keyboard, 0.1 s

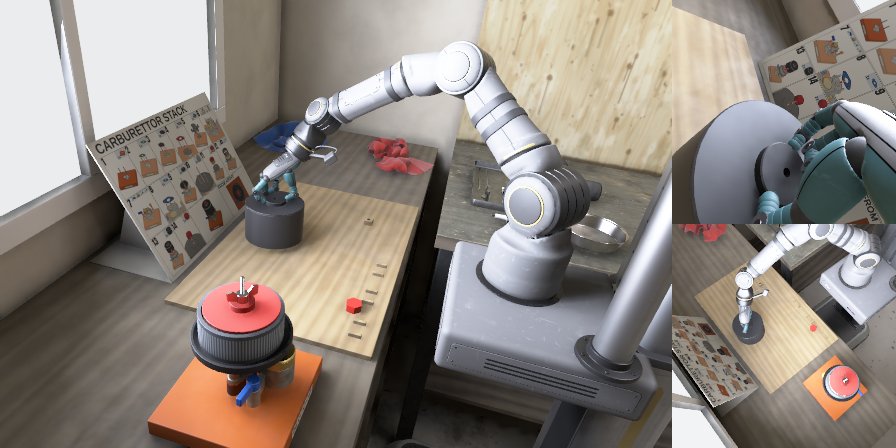R -88 502 958, 0 100 0, -92 0 -39, 27, tips 13 12 91, 13 66 92, 5 38 53. Base. Camera 1430, 4 49 87, 100 -9 0

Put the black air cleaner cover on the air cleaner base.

> r4 x15
